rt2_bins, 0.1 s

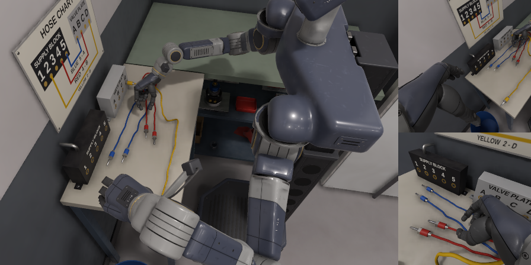R 509 -122 67, -10 49 -87, 98 21 0, 9, tips 15 30 124, 16 63 125, 6 44 74, -10 40 66, -22 39 59. L 377 369 324, 3 -27 -96, -91 40 -14, 96, tips 15 12 123, 21 -106 124, 4 -106 125, -13 -107 122, -28 -104 102. Base. Camera 236 620 909, 4 -61 -79, -99 -13 5

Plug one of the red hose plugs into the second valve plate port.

0 127 133 123 128 128 128 251 128 128 128 128 128 128 128 128 128 128 128 128 128 128 128 128 128 128 128 128 128 0 128 128 128 128 128 128 128 128 128 128 128 128 128 128 128 128 128 128
